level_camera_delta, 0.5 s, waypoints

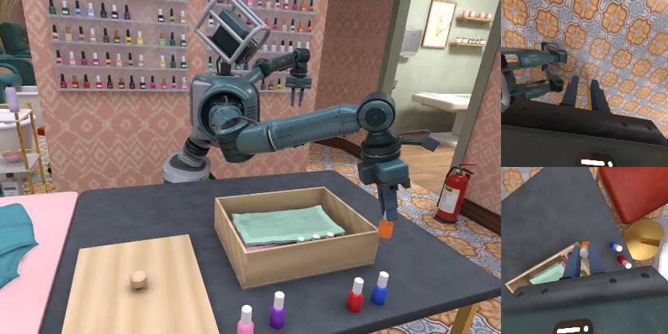R 296 306 586, 31 95 0, 3 -1 -100, 15. L 224 262 1513, 0 100 0, 100 0 -1, 23. Base. Camera 457, 2 36 93, 100 -6 0

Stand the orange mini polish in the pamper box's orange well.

R446501537501471501495 B500500500
